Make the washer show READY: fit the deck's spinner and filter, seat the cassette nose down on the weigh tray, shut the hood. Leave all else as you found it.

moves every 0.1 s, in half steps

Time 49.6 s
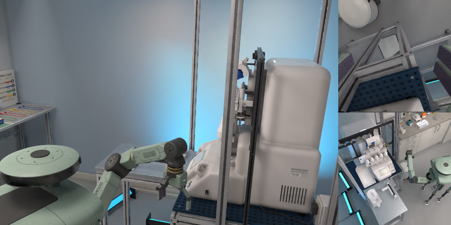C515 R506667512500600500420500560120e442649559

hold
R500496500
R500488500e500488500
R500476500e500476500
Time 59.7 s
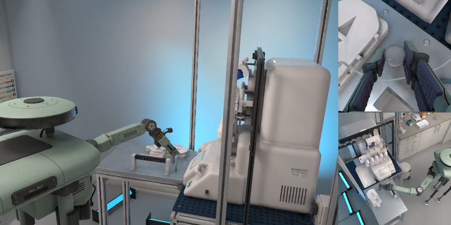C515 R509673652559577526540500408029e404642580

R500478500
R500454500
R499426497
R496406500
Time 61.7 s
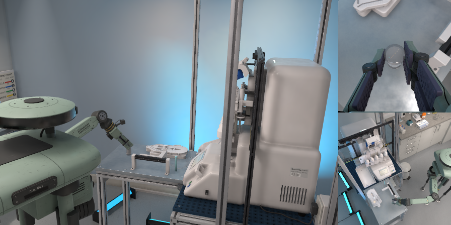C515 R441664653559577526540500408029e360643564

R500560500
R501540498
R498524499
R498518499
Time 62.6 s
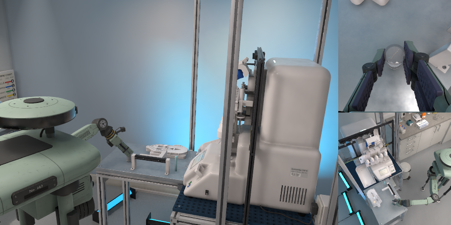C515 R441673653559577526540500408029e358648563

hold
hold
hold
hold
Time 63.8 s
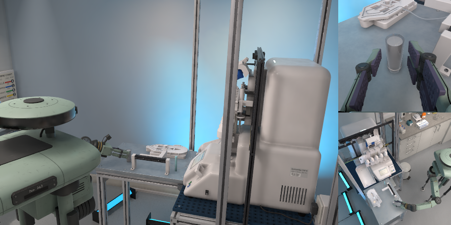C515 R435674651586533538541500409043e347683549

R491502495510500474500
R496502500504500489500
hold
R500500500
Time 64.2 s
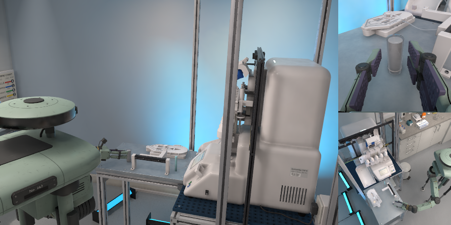C515 R434675650589521540541500409043e349691546

R500500500500500500500
R503502499
R508502502
R513504505
R513504505
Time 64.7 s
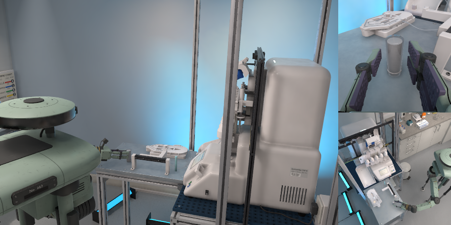C515 R436675651589521540541500409043e350692547

R510502503
hold
R502500501
R500500500500500500479
hold
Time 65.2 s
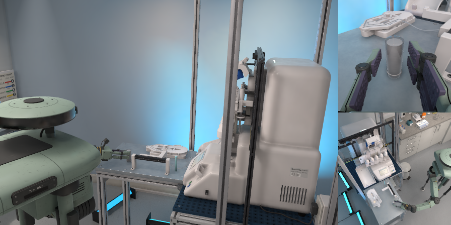C515 R437675651589521540541500409043e350692547

R500500500
hold
hold
hold
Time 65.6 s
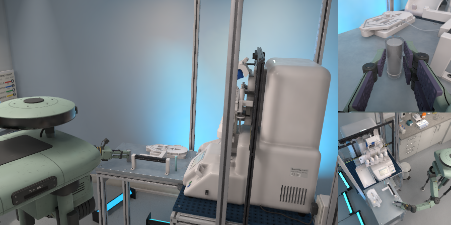C515 R437675651589521540541500409028e350692547

hold
hold
R500480500
R500458500
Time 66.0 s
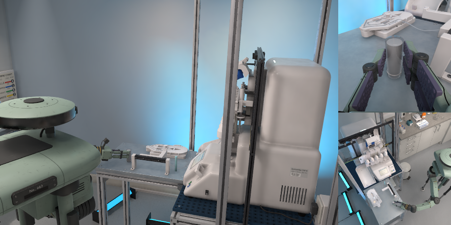C515 R437674651589521540541500409028e350691548

R500430500
R501410498
R509400492
R524406482
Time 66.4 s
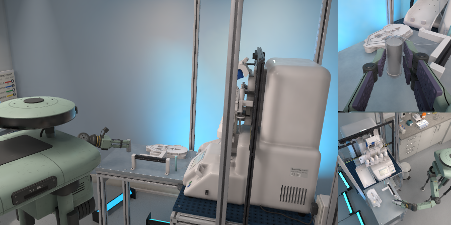C515 R437659651589521540541500409028e348680551

R548426465
R568446449
R582462438501502498500
R580476437
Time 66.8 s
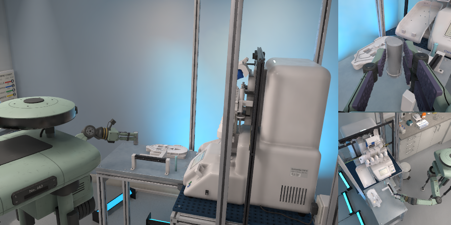C515 R449644642589521540541500409028e347670552

R583480437e495454501
R584478435
R581478436
R582480438500502500500
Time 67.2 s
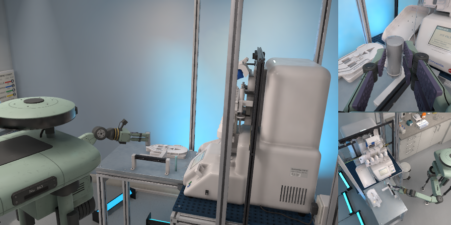C515 R467639628590521539540500408028e346658553

R585480436
R583480437
R583478437
R584478435e538410510
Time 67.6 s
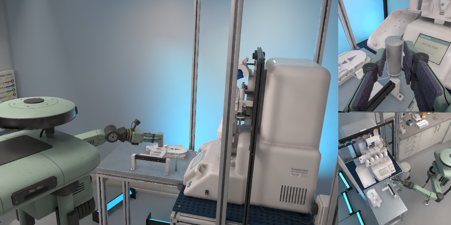C515 R487634612590521539539500408028e350638554

R585480433499502502500
R585478433
R584478438498500499500
R584478438e567496548
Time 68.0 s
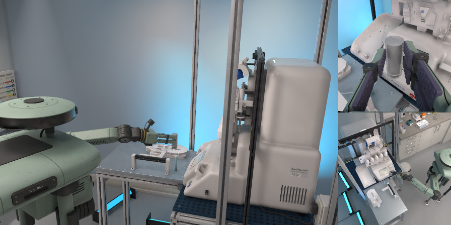C515 R503630600590522538539500408028e362630561

R583478437498500499500e576488544
R584478435e581482540
R582480438e584480534
R585482436500498500500e598482534
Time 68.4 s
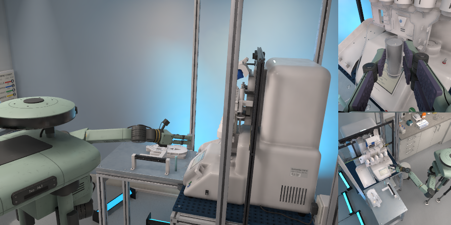C515 R524625584590522537539499408028e380626570

R583492437500490500500e614502538
R580502437500482500500e625498531
R566508446500480500500e617492517
R550508457501480498500e603506513
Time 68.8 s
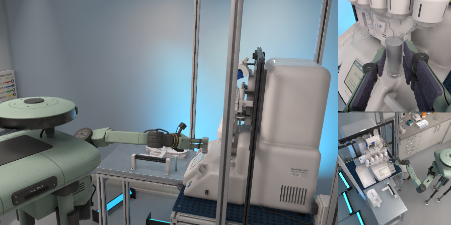C515 R540624571586522547548499412028e405625576

R526506478e564514509
R508506493500496500500e523508504
hold
hold
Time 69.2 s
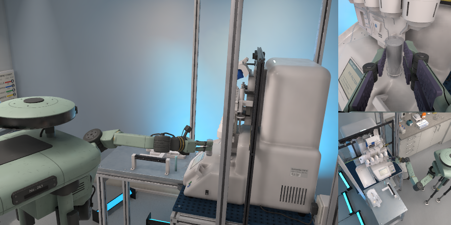C515 R544625568583522552553499415028e413627577

R518502492500492500500
R538504483500482500500
R555506472500474500500e613492484
R559508469500472500500e627502476
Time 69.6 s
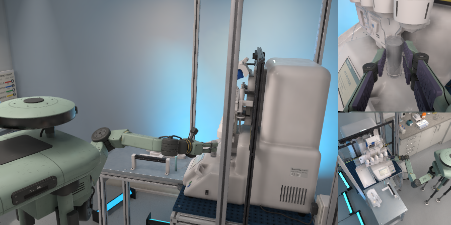C515 R549626565578522558560499420028e427625575

R559510474500472500500
R555506481503474499500
R543502493503480499500
R531502506500486500500
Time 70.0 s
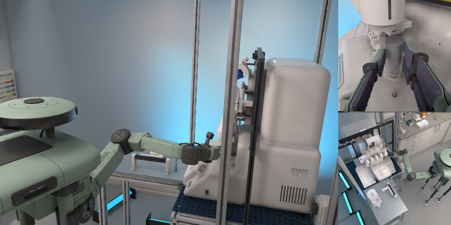C515 R561628560565521573575499434028e449623567

R523502516500490500500
R521502516501494498500
R520502518501494498500
R519504523500494500500
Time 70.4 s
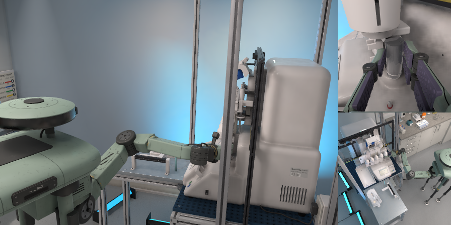C515 R567628564559521578580499440028e454623564

R519502523500494500500
R518500522500494500500
R511500513
R502500504
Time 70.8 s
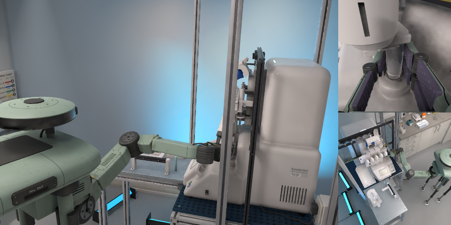C515 R571628568556521580582499443028e458624563

hold
hold
R500500500
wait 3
R500504500500498500500
R500506500
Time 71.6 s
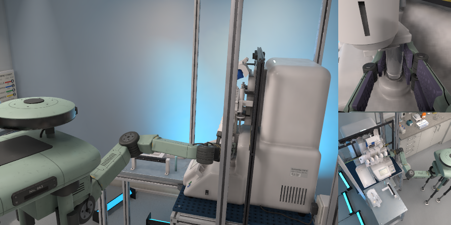C515 R571629568556521580582499443028e458624563

R500506500
R500506500
R500504500
hold
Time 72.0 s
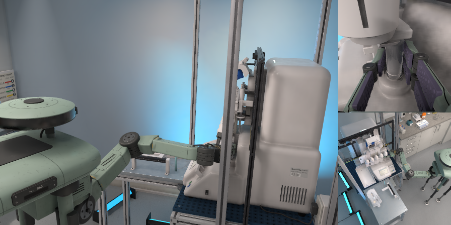C515 R571630568555521581583499444028e458625563

hold
R500502500500500500510
R500502500500500500507
hold
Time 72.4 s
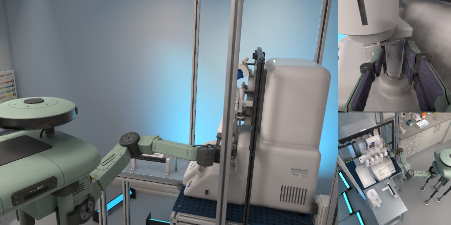C515 R571630568555521581583499444034e458625563

hold
R496498495500502500500
R491498488500504500500
R484496479500506500500
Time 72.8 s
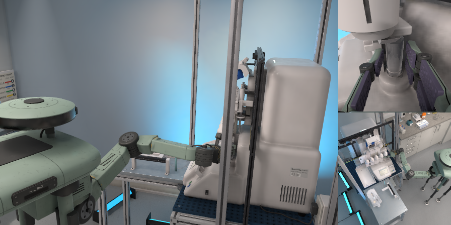C515 R569630567557521580581499442035e457625563

R479496472500508500500
R477496468500508500500
R479494469500508500500
R483496477500508500500
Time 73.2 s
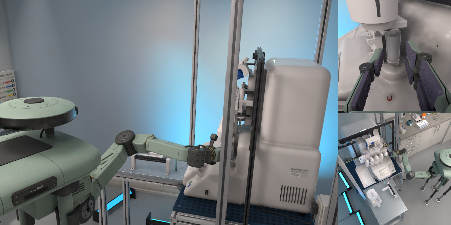C515 R564629560562520576577499437035e453624565

R492500491
R498500499
hold
hold
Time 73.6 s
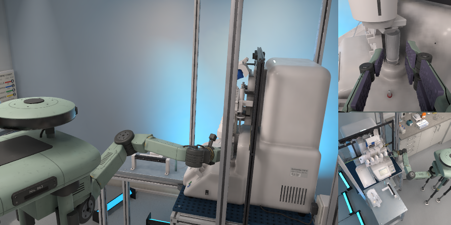C515 R564629559563520575577499436035e452624566

R476494509499510502496
R451488520499522502500
R425484533497530501500
R413488542497534501500e345528549
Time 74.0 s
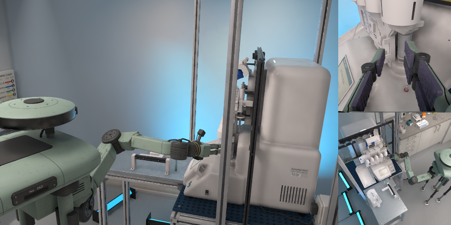C515 R552626564574522563565499424031e436625573

R414504554497530505500e347536537
R419520564494520510500e367540523
R427534571493510512500e388536510
R430542573492506514500
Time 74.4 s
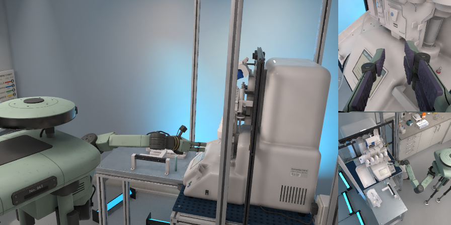C515 R537630577580529553555500417031e407633579

R435544573489504515500
R435544573489504515500
R433544577491504516500
R431544576492502514500
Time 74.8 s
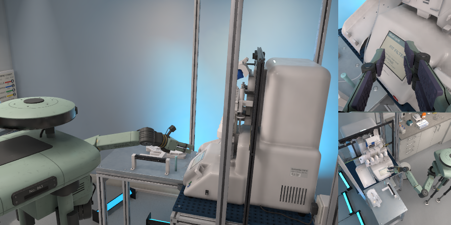C515 R521641595577542547552500415031e389640577

R433544572492502514500e438518483
R435544573491504516500e445514482
R436544571491504516500e458516485
R436544571491502516500
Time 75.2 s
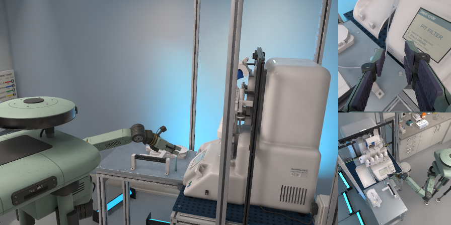C515 R507651611573553542550500413031e377644574

R443538562493502512500
R457528547495502509500
R479516525497502505500
R493504508
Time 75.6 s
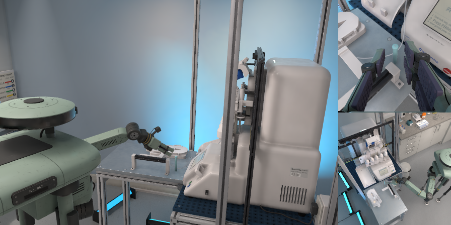C515 R500656619571558539548500412031e373648572

hold
hold
R510516506
R520532509
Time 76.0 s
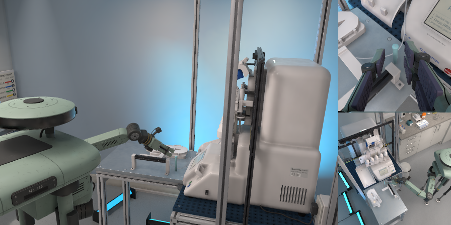C515 R500657619571559539549500413031e374648573

R525542512
R525540512
R520532509
R517522507
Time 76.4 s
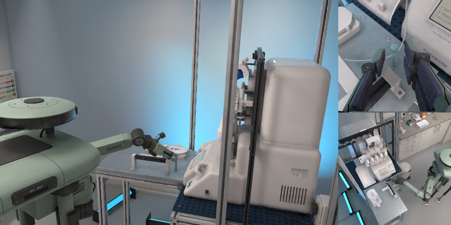C515 R506665622571559539549500413031e377652575

R512518507
R510516506
R507510504
hold
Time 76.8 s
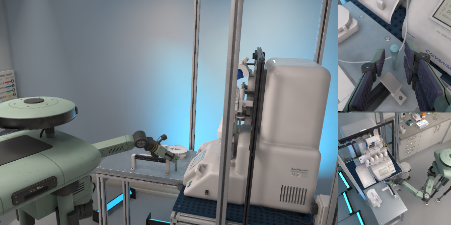C515 R508668623571559539549500413031e379653576

hold
R500500500500500500477
R500500500
hold
hold
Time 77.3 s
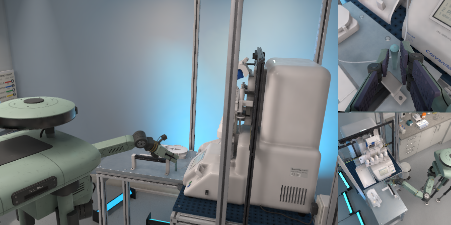C515 R508668623571559539549500413014e379653576

hold
hold
hold
hold
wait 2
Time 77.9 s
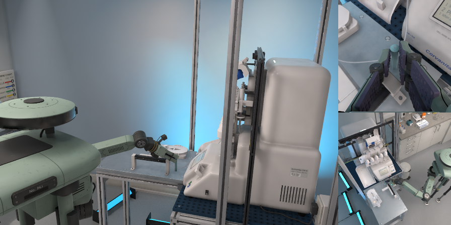C515 R508668623571559539549500413013e379653576

R500480500500500500504
R500458500
R500432500
R501414498
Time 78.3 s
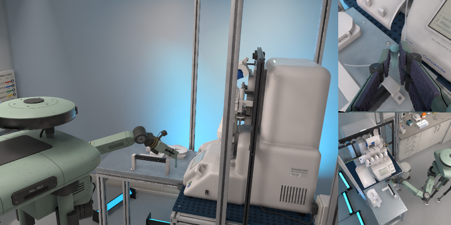C515 R508662623571559539549500413013e381649576

R506402494
R512400484500504500500
R527412465500512500500
R541424450500518500500
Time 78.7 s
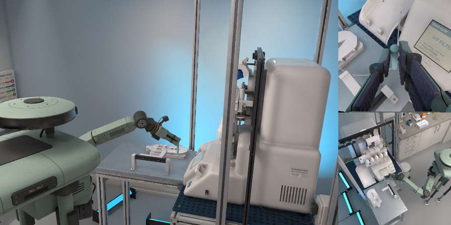C515 R510641620572559538546500411013e386638576

R551440435500526500500
R555448428500534500500
R556452426501546498500
R554456430499554497500
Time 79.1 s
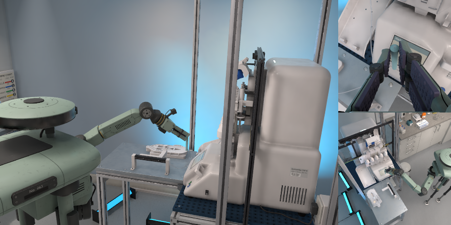C515 R522627604579559517521500402013e396635578

R551460435498558499500
R548466440500556500500
R562478444500548500500
R576492452500532500500
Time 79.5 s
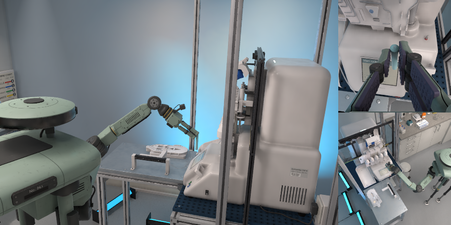C515 R531620592580559487484500401013e414636580

R577504463500518500500
R559510481
R532506493
R510502499
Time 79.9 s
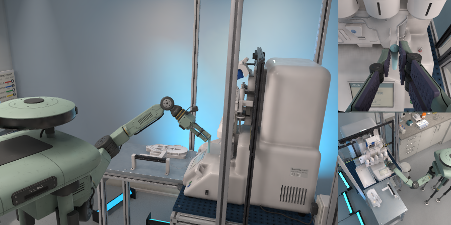C515 R546621585578559478473500404013e426635578

hold
hold
R514500496
R527502493
